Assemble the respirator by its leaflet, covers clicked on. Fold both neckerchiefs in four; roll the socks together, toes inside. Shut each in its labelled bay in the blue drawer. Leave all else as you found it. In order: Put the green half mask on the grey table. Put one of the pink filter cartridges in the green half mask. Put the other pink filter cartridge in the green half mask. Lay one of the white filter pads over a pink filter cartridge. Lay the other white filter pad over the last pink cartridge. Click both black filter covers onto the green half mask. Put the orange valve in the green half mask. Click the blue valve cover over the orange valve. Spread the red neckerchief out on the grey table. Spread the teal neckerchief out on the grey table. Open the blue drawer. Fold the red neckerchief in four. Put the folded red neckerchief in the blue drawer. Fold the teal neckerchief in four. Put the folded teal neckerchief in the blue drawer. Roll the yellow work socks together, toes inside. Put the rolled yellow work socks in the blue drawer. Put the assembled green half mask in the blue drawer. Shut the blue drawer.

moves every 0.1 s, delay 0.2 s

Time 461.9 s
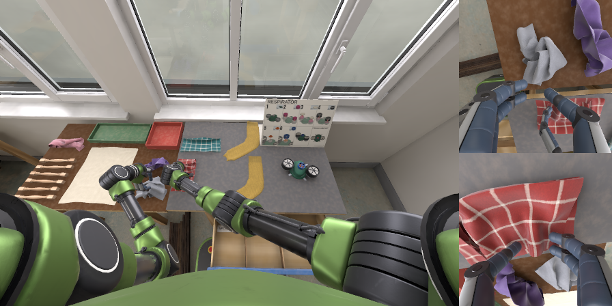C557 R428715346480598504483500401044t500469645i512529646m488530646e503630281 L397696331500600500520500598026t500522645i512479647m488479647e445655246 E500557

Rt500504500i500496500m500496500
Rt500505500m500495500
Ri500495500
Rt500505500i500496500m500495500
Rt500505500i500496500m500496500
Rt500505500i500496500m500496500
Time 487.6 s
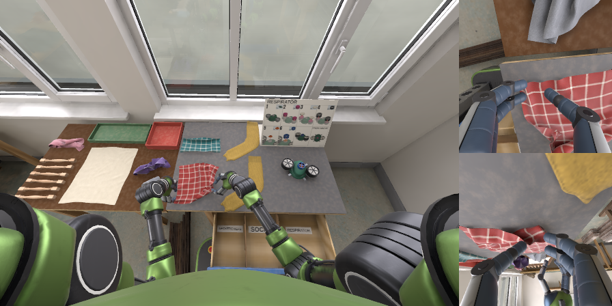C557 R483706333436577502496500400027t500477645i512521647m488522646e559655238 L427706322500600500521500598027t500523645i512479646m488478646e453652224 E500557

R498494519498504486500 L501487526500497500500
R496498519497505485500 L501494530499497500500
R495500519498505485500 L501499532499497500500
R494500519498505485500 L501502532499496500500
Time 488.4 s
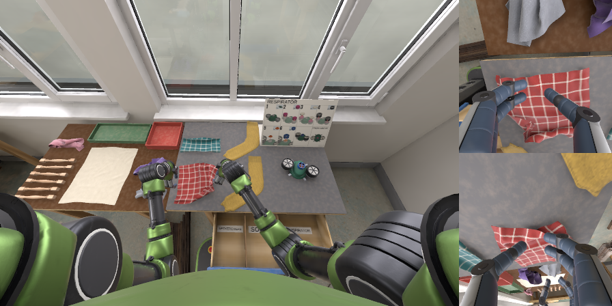C557 R483702345463593503486497401027t500477645i512521647m488522646e548654255 L427701340500600499514501599027t500523645i512479646m488478646e446655241 E500557

R494501519498505484500 L502504532500497500500
R494501519498505485500 L502505532500497501500
R494503520498505485500 L502508530500497501500
R493506521498505485500 L501511528
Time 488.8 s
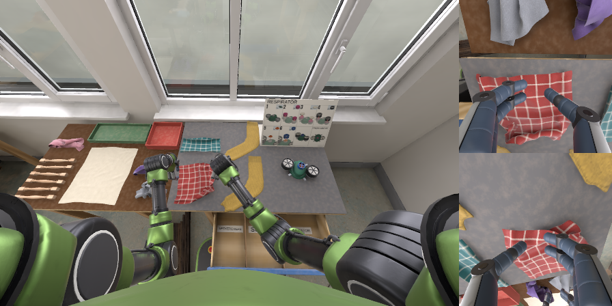C557 R481703351481598501480497402027t500477645i512521647m488522646e539652266 L428703351500600498510502600027t500523645i512479646m488478646e444655252 E500557

R494512521498504488500 L502515524501498500500
R494517520499503492500 L501517519
R496519517 L501515513
R498517513 L501512509
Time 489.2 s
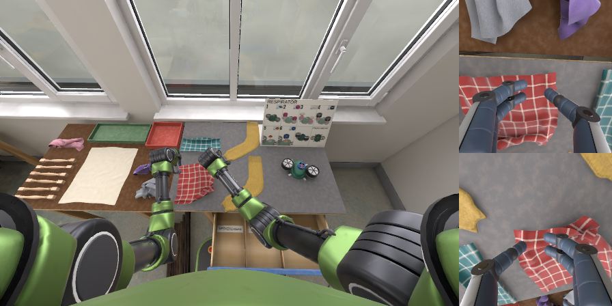C557 R479706359497600499474498403027t500477645i512521647m488522646e530646276 L428707361500600498507502600027t500523645i512479646m488478646e442654260 E500557

L501507504500500500500
R500505502500500500500
hold
hold
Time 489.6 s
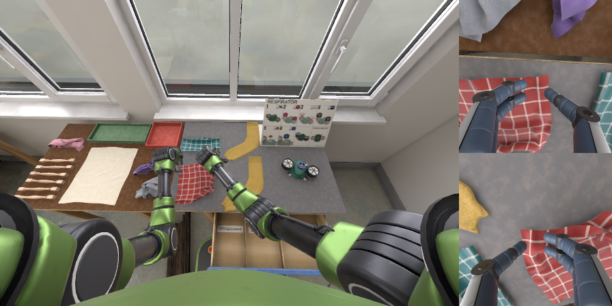C557 R478711364499600498473498404027t500477645i512521647m488522646e527644280 L428711365500600498507502600027t500523645i512479646m488478646e441654263 E500557

hold
R500503500 L502503499
R500508500 L503508499
R500511500 L503511498
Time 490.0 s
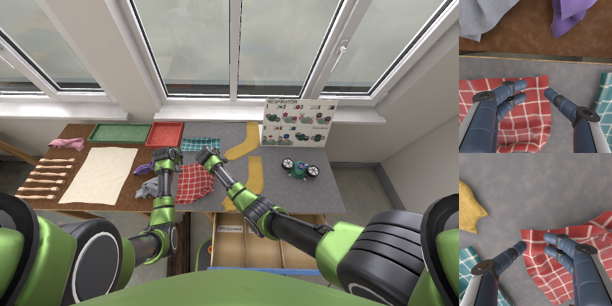C557 R478712363499600498473498404027t500477645i512521647m488522646e527644280 L428712364500600498507502600027t500523645i512479646m488478646e442654262 E500557

R499511499 L503512498
R500508499501500500500 L503508498
hold
hold
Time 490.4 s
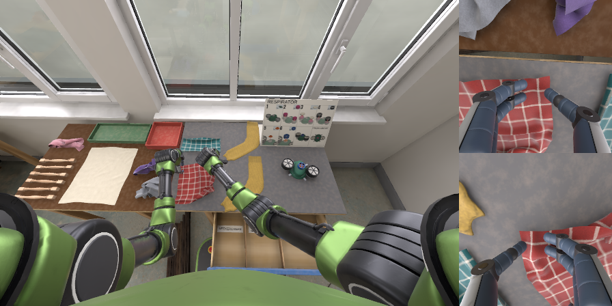C557 R478715364499600498473498404027t500477645i512521647m488522646e526643281 L429716365500600498507502600027t500523645i512479646m488478646e441654263 E500557

hold
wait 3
R500501499 L500501499
R500503499 L500503499
R500504499 L501504499
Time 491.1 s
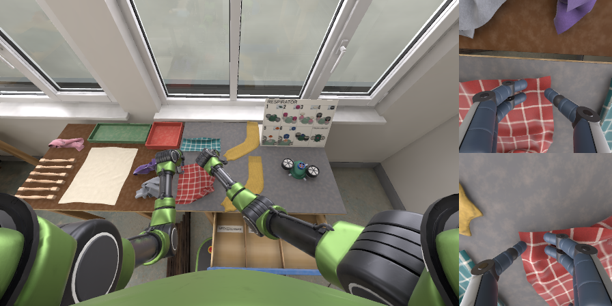C557 R478716364499600499473499404027t500477645i512521647m488522646e526643281 L429716365500600498507502600027t500523645i512479646m488478646e442654263 E500557

R501504499 L501504499
R501504499 L501504499
R501504499 L501505499t500497499i500502499m500503499
Lt500494499i500505499m500505499
